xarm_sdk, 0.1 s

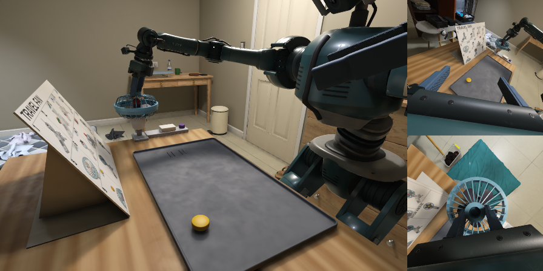R 571 -461 201, 27 -15 -95, -49 -87 0, 42. L 412 286 348, 51 -74 -44, -79 -60 9, 110. Base. Camera 632 473 362, -33 -87 -36, -94 35 2
right.set_servo_cartesian([571.2, -460.7, 200.9, -179.8, -18.1, -29.4])
right.set_gripper_position(327)
left.set_servo_cartesian([411.9, 285.8, 347.6, 168.6, -63.5, -42.6])
left.set_gripper_position(850)
base.move(0.0, 0.0, 0.0)

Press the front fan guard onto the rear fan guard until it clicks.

right.set_servo_cartesian([571.2, -460.7, 195.9, -179.8, -18.1, -29.4])
right.set_gripper_position(251)
base.move(-0.1, 0.0, 0.0)
